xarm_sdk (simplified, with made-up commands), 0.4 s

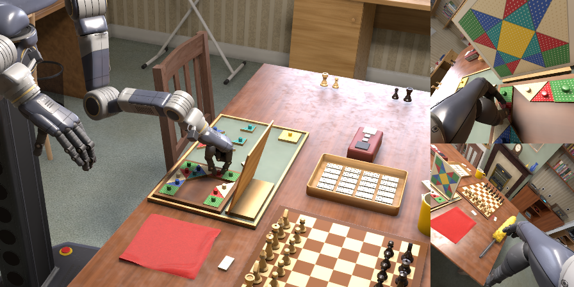R 324 -449 362, 0 0 -100, 100 0 0, 96, tips 15 -12 123, 21 106 124, 4 106 125, -13 107 122, -28 104 102. L 527 65 41, 0 0 -100, -93 -38 0, 1, tips 15 -35 124, 16 -58 125, 6 -45 66, -10 -42 58, -22 -41 53. Base. Camera 873 -1413 1024, -20 84 -51, 97 25 2
right.set_servo_cartesian([324.4, -448.8, 361.8, -179.9, -0.1, 90.0])
right.set_gripper_position(850)
right.move_thumb(14.9, -12.0, 123.1)
right.move_index(21.1, 105.6, 124.2)
right.move_middle(3.9, 106.3, 125.3)
right.move_ring(-12.6, 106.7, 121.6)
right.move_little(-28.1, 104.4, 102.2)
left.set_servo_cartesian([527.5, 64.6, 41.1, 179.9, -0.2, -68.0])
left.set_gripper_position(11)
left.move_thumb(14.8, -35.0, 124.4)
left.move_index(15.8, -57.7, 125.4)
left.move_middle(6.4, -44.9, 65.5)
left.move_ring(-9.9, -41.6, 57.9)
left.move_little(-21.6, -40.7, 52.8)
base.move(0.0, 0.0, 0.0)

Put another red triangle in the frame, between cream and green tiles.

right.set_servo_cartesian([324.4, -448.6, 361.9, -179.8, -0.1, 90.0])
left.set_servo_cartesian([527.6, 64.4, 40.8, 179.9, -0.2, -68.0])
left.set_gripper_position(22)
left.move_thumb(14.8, -33.3, 124.1)
left.move_index(15.8, -59.4, 125.3)
left.move_middle(6.4, -44.8, 65.3)
left.move_ring(-9.9, -41.8, 57.6)
left.move_little(-21.0, -40.8, 53.4)
base.move(-0.1, 0.1, 0.0)
